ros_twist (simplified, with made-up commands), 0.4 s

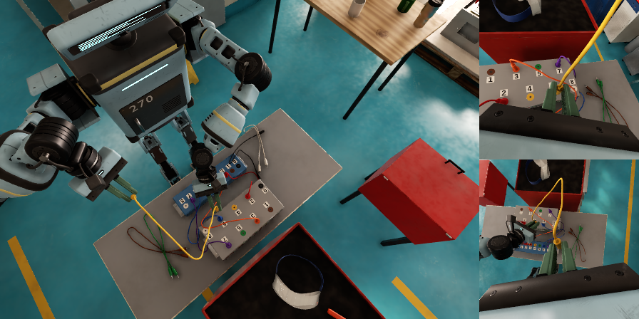R 437 -233 527, 44 14 -89, 32 -95 1, 11. L 543 -63 244, 66 -26 -71, -37 -93 0, 11. Base. Camera 734 -132 1149, -29 26 -92, 63 77 2

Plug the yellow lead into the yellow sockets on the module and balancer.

right_twist: {linear: {x: -0.009, y: 0.030, z: -0.199}, angular: {x: -0.12, y: 0.32, z: 0.07}}
right_gripper: {position: 0.000}
left_twist: {linear: {x: 0.034, y: 0.142, z: -0.069}, angular: {x: 0.01, y: 0.00, z: 0.26}}
left_gripper: {position: 0.000}
cmd_vel: {linear: {x: 0.000, y: 0.000}, angular: {z: 0.000}}
